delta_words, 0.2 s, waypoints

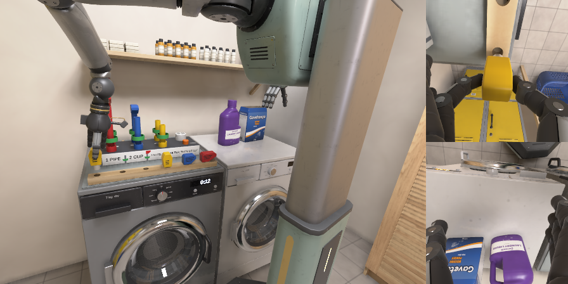R 336 107 1054, 1 100 0, -80 1 -60, 126, tips 0 -75 145, 23 74 147, 0 74 147, -23 74 147. L -409 284 686, -15 98 -9, 46 -1 -89, 27, tips 0 23 144, 23 -84 143, 0 -22 146, -23 -88 141. Base. Camera 409, 2 30 95, 100 -6 0

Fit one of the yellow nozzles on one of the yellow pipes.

R right 0i500500500m500500500r500500500 L right 10 up 41 away 12 tipnear 1 cw 5 tipright 2 close 15t500476490i500503501m500536482r500501501 B500500500
